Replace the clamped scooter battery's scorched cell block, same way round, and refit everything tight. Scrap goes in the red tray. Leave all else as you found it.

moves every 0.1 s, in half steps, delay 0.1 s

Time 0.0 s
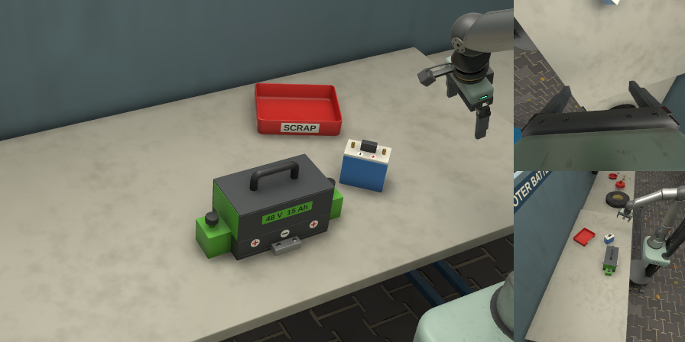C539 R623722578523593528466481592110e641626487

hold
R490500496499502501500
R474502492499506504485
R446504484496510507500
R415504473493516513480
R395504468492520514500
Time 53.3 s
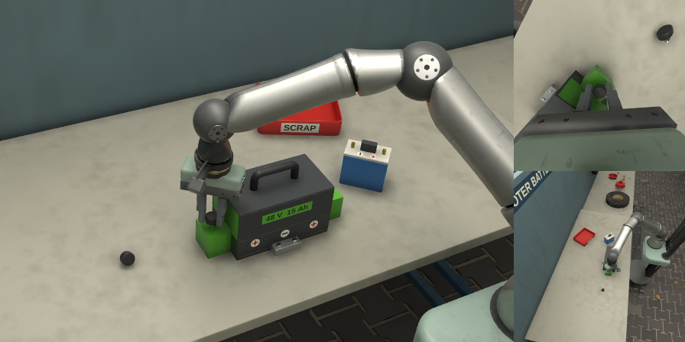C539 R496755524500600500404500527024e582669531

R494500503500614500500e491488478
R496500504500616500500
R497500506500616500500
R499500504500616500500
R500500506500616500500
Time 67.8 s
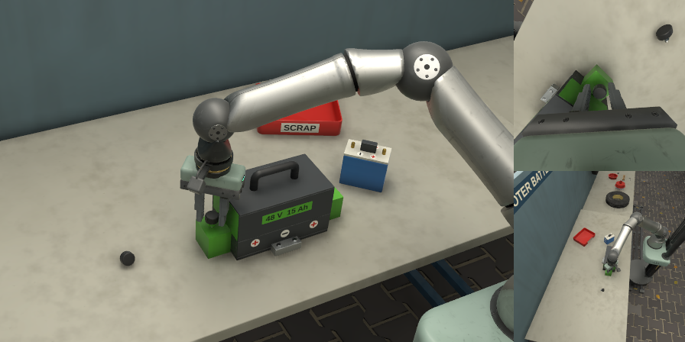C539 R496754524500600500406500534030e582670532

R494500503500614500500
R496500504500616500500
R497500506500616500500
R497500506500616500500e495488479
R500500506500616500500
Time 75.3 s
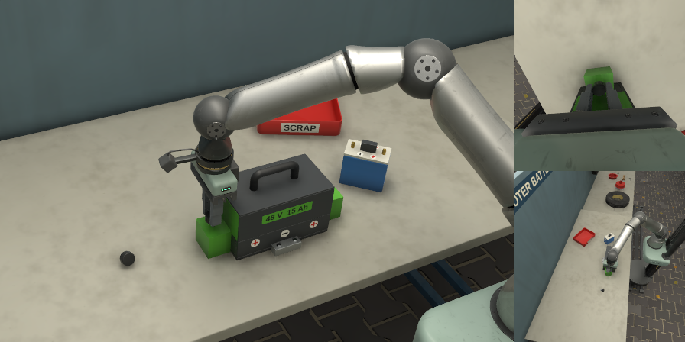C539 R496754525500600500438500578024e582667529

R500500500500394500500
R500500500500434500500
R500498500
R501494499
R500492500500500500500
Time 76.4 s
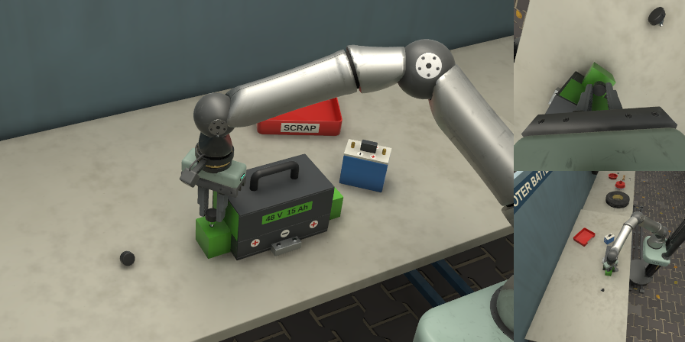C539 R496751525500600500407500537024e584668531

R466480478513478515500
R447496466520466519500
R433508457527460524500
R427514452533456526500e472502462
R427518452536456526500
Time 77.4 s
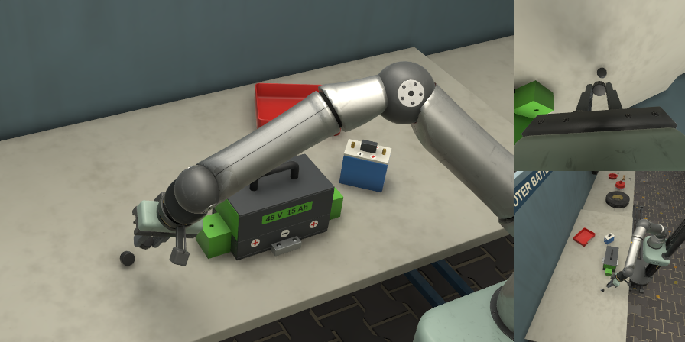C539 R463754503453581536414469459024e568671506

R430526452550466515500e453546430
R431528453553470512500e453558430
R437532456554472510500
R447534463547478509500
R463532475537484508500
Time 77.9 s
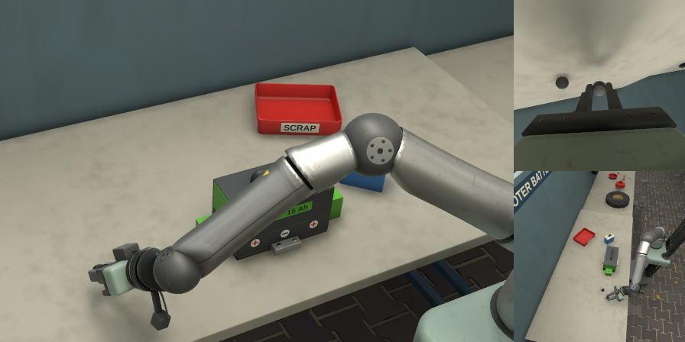C539 R445762490432553551435489425024e556686487

R481528488524490504500
R493524496513496501500
R499520501
R500514500
R500506500
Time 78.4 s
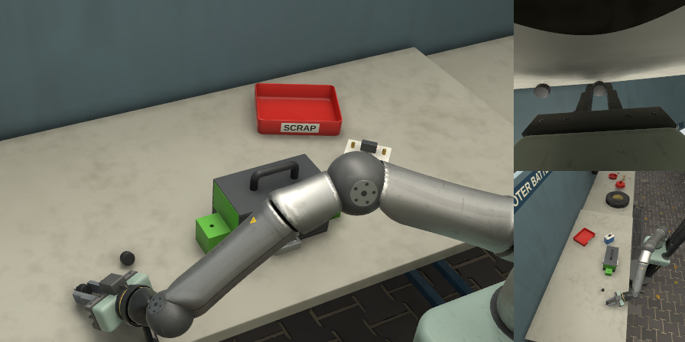C539 R441769488428543555439500420024e553693482

hold
hold
R500502500500500500510
R500502500500500500506
hold
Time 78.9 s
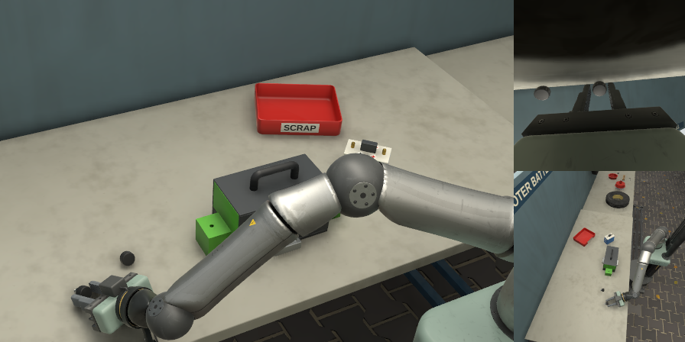C539 R441770488428543555439500420031e553693482

hold
hold
hold
R506484497500500500506
R511466494499502501500
R524448498486508506500
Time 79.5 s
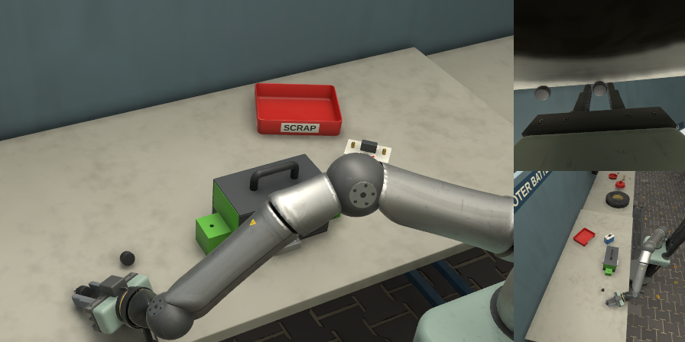C539 R441767488428543555439500420036e554690482

R537440508472514509500e527434532
R558434526459524514500e542418552
R579438542449530515500
R593444553447534515500
R600452558447538515503
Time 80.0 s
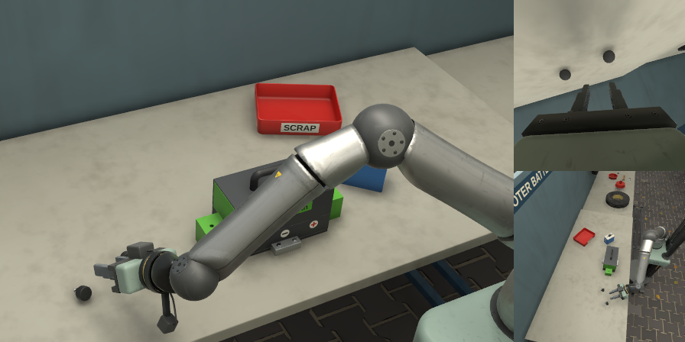C539 R457751494433553552427467440036e567667495

R602460559448540514500
R603462563451542514500
R604464564451544514500
R604464562452546512500
R604464562454548511500e595442519
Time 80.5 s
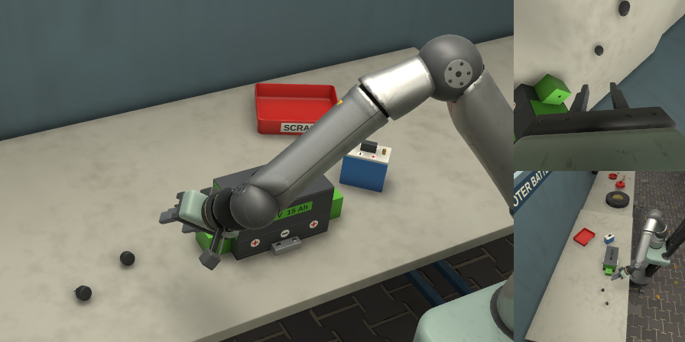C539 R485739511444568547421439494039e592645505

R603464563455550509500e596448512
R603466566458552509500
R603468566459554511500
R599474565462552508500
R590482565466550506500
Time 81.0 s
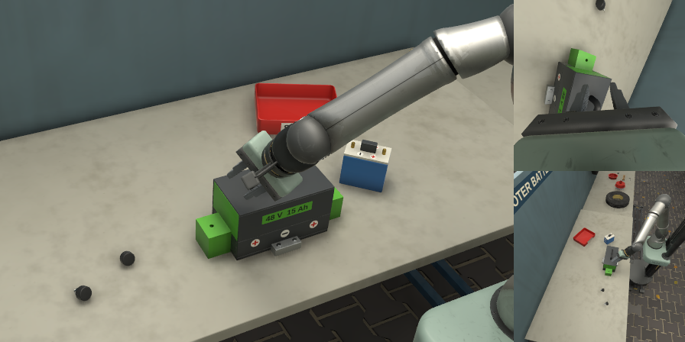C539 R514730528457581541440441554039e617633504

R562502557473540505500
R531522543483526503500
R508534532492512500500
R496534521
R493526513
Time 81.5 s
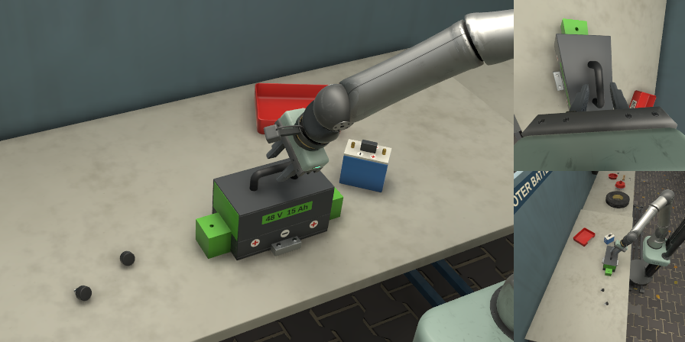C539 R525734540464586536459451577039e620633507

R496516507
R497508506
R499506504
R499504501
hold
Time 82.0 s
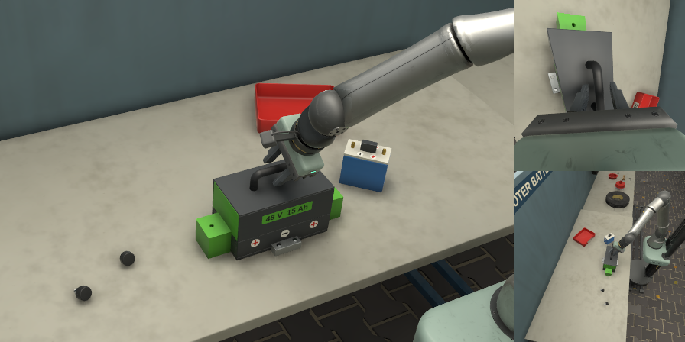C539 R524737542465586536459451577039e618634509

hold
R500500500500502500461
hold
hold
hold
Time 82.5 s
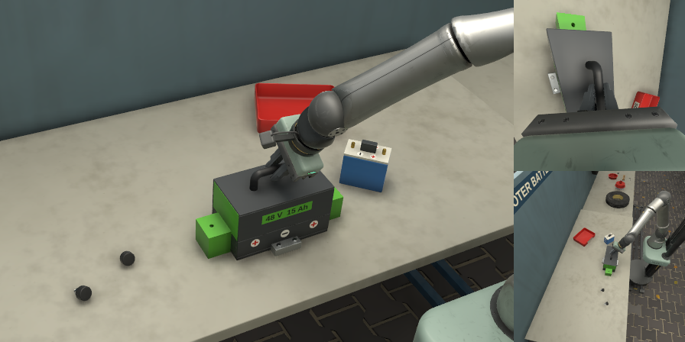C539 R524737542465586536460451577015e618634509

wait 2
R500482500
R500464500
R500448500
R500440500
R501436499
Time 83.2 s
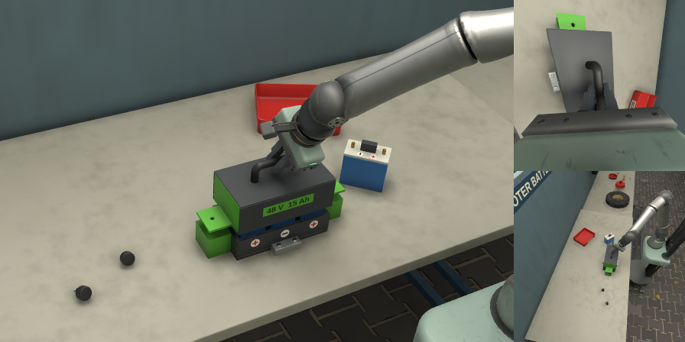C539 R524729542465587536460451578015e622632506

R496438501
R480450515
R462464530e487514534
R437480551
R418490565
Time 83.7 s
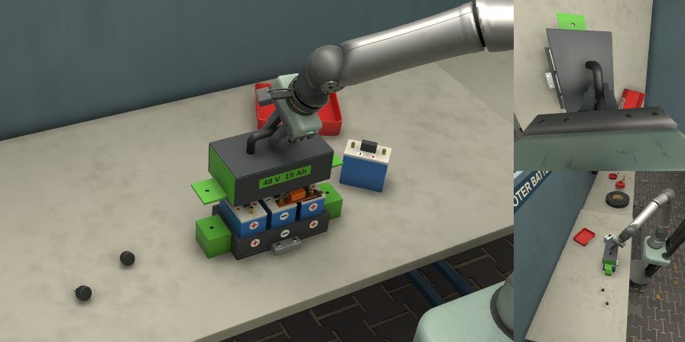C539 R518716547465587536459451577015e620635511

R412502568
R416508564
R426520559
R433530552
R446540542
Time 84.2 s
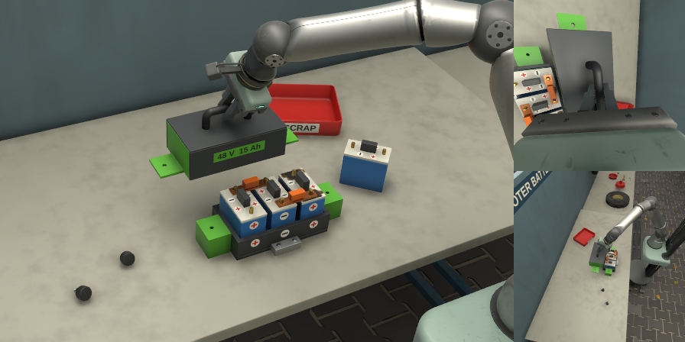C539 R496719564465587536459452578008e601650527

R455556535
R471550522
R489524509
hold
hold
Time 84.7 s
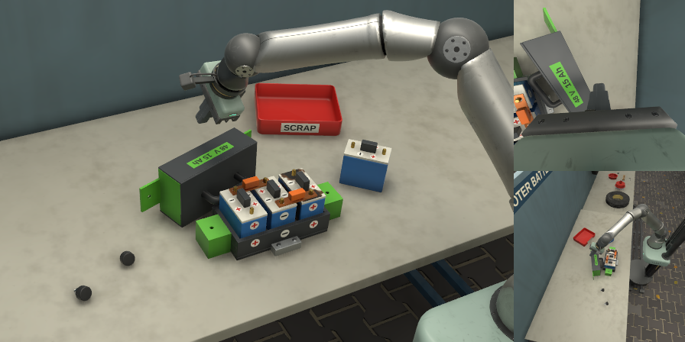C539 R488728571465586536460451577000e594657531

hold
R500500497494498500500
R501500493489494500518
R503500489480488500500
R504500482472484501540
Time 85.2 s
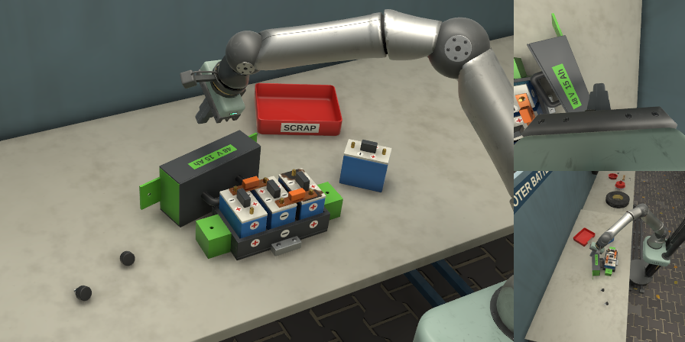C539 R488728570464588530457456579015e596659534

R505502477463480501532
R507500473459478502540
R507498473456476505532
R507498473455476507511
R505500477459478508500
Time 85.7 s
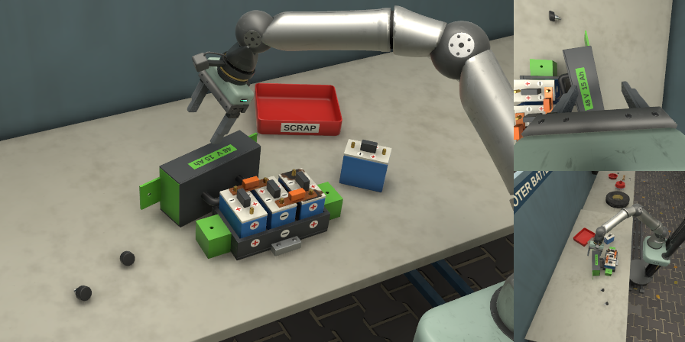C539 R489728563459591488441484579090e601670548

R504502482465482508500
R501504487475486506500
R501504493485490505500
R501504496493496502500
R500506500
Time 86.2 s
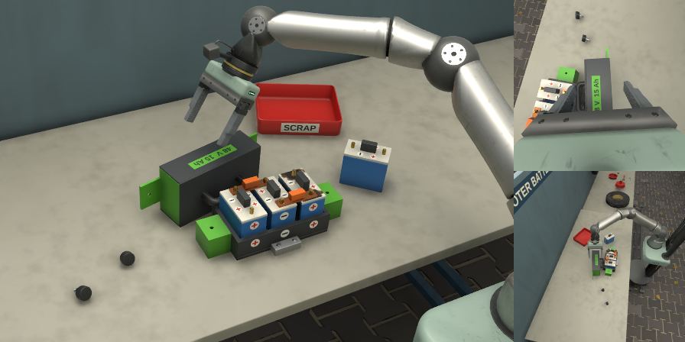C539 R490729559458582461431500573090e601679554

hold
hold
hold
R506512503500502500500
R511524505
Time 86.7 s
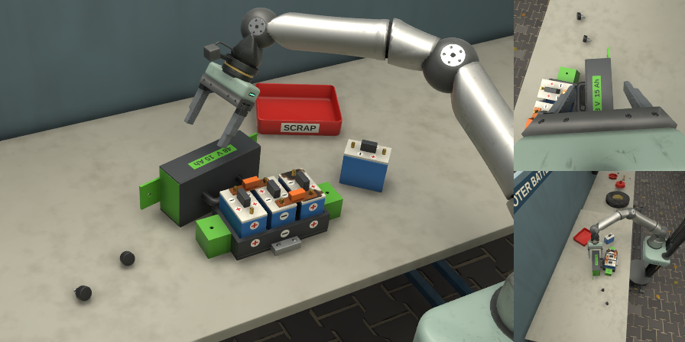C539 R491730559458582461432500573090e602679555

R510542507500502500500
R506554503500504500500
R503558500
R503550503
R501538501
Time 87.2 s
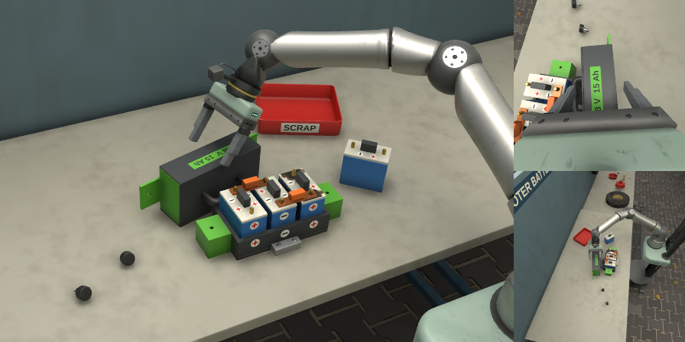C539 R492744560457582462433500575090e604683558

R500526500
R500518500e502514507
R500510500
R500504500
hold
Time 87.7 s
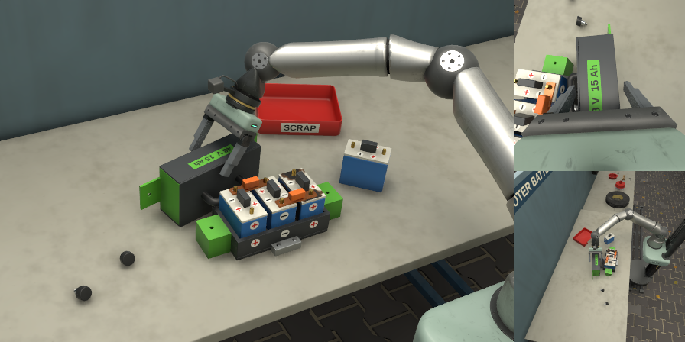C539 R492748560457582462433500575090e604686559

hold
hold
R500500500500500500460
R500500500500500500460
R500500500500500500460
R500500500500500500490
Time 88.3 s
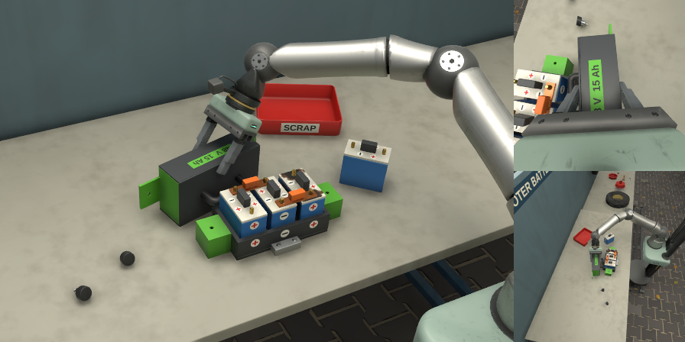C539 R492748560457582462433500575070e604686559

R500500500500500500490
R500500500499500499490
hold
R500500500500500500500
hold
hold
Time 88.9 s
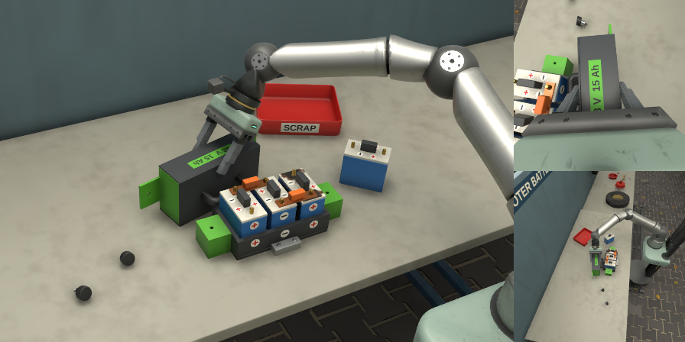C539 R492748560457582462433500575070e604686559

hold
R500484500
R500468500
R500452500
R500442500
R500440500
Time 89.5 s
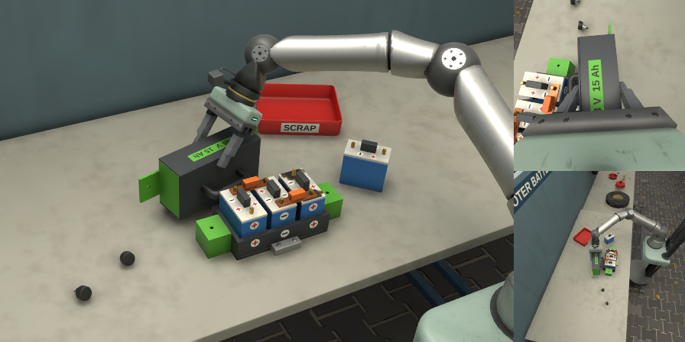C539 R492741560457582462433500575070e604682557

R500442500
R497450500499504499500
R490456499500512497500
R474474495501518499500
R456492494503524497500
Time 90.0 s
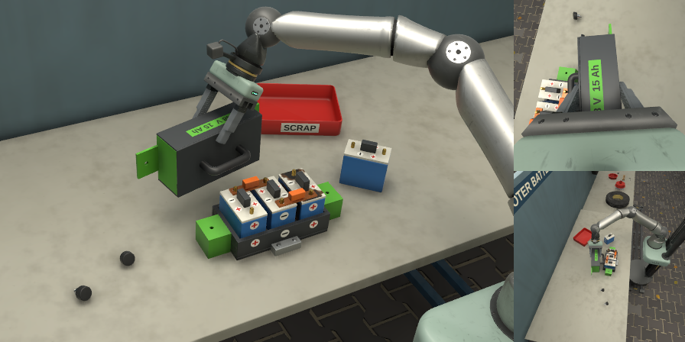C539 R490727560456583465438501579070e602676553

R436514491501536496500
R419528486503546497500
R411538486503552500500
R412544488501552501500
R429546490500546503500
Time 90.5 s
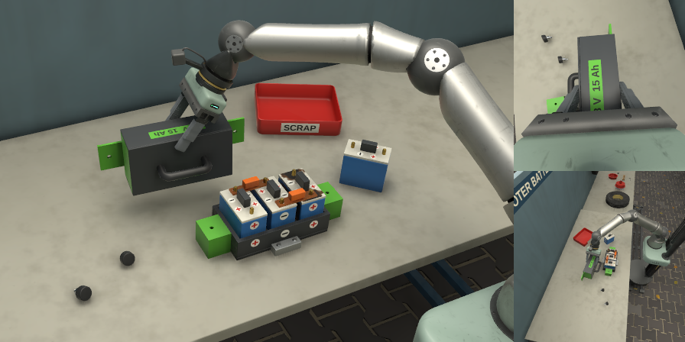C539 R470734557448584486474500596070e586677541

R446544493500538506500
R467538496500528506500
R484530499499520504500
R496520501
R500510500
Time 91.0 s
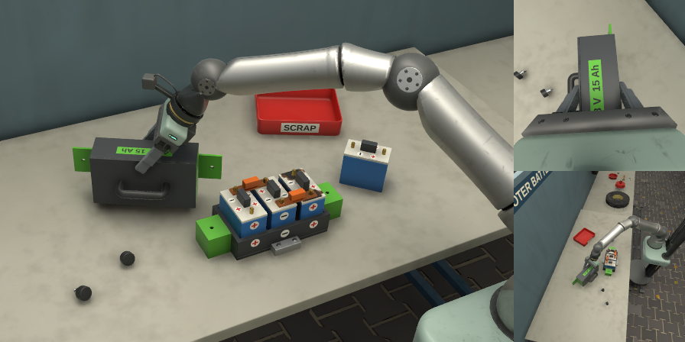C539 R459744556442582501502500600070e579678535

hold
hold
hold
R500506500
R499514501499500501500
R499514501e502510510
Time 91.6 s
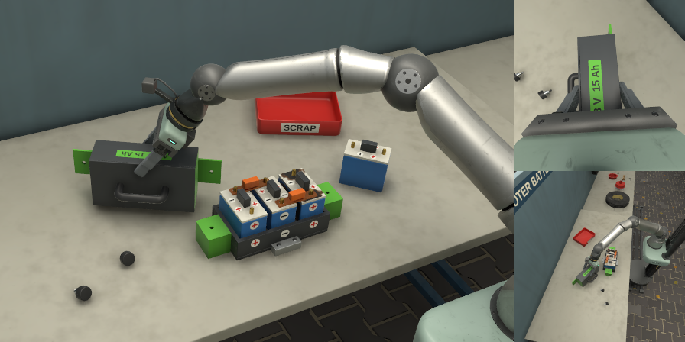C539 R459746556442582501502500600070e579679536

R500510500e503506506
Re501502501
hold
hold
R500502500499500501520
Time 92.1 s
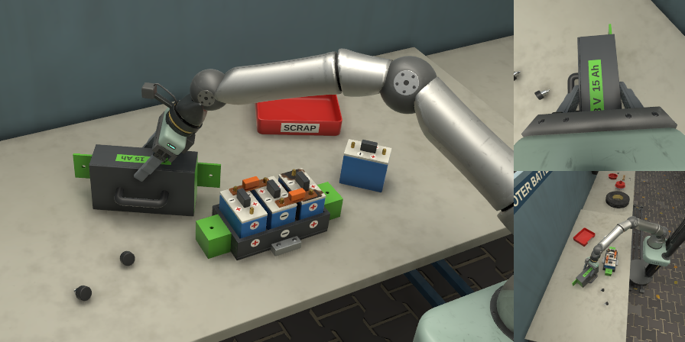C539 R459748556442582501502500600070e579680537

hold
hold
hold
hold
hold
R500484500
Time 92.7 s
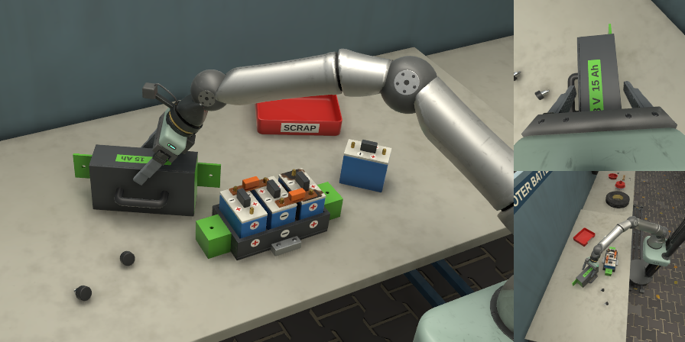C539 R459749556442581501502501600090e579680537

R500466500
R500450500
R500444500503500500500
R499444499506500500500
R499448496507500498495
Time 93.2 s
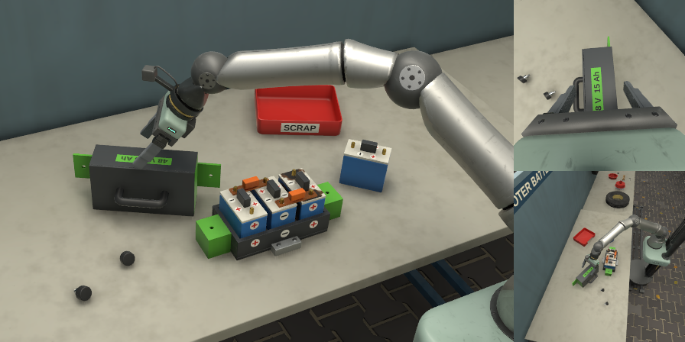C539 R459736556442581503502498600090e580675534

R500464483516502498500
R499482469524502498483
R498502451531502497500
R497520442538502495485
R499528441541502495500
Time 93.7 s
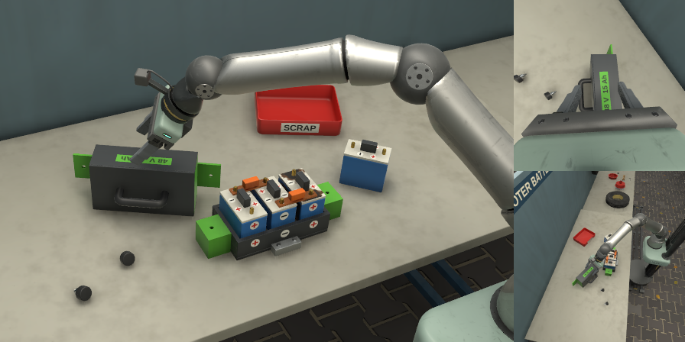C539 R458733546444580523503474597054e578665519

R499534446538502495487
R499542458535502495500e469498420
R499550469537504494495e465512424
R501558479537504494500
R500558486535502495500
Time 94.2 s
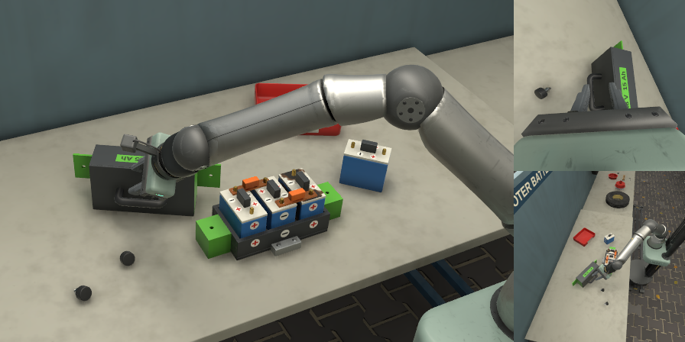C539 R458745535449569551503442581036e569665496

R500548494530502495500
R500534500520502497500
R501520501510502498500
R501512501
hold
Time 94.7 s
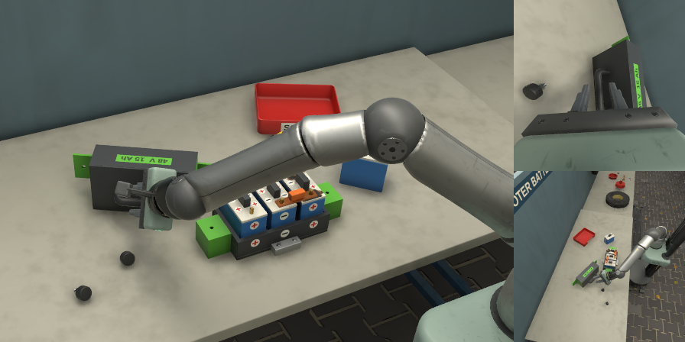C539 R458754534452561563502429571036e564671488

hold
hold
R502510510
R503520520
R502524524
R500522520
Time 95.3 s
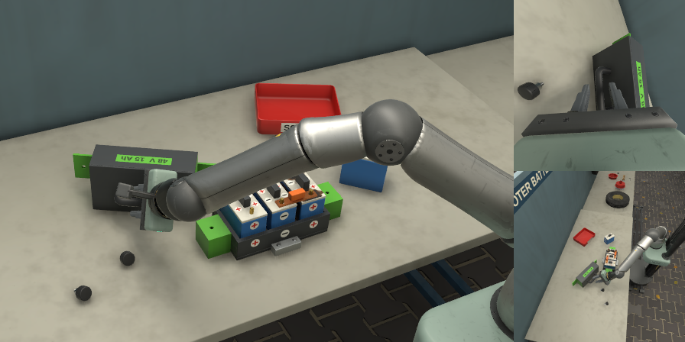C539 R459757537452561563502429571036e563673489

R500516514
R500508508
R501504504
hold
hold
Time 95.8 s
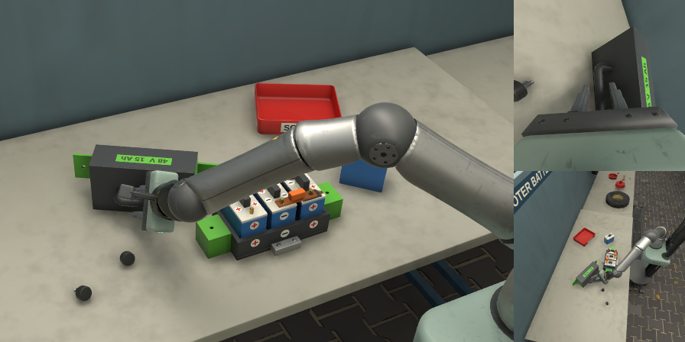C539 R459760540452561563502429571036e562674490

hold
R500500500500502500464
hold
hold
hold
hold
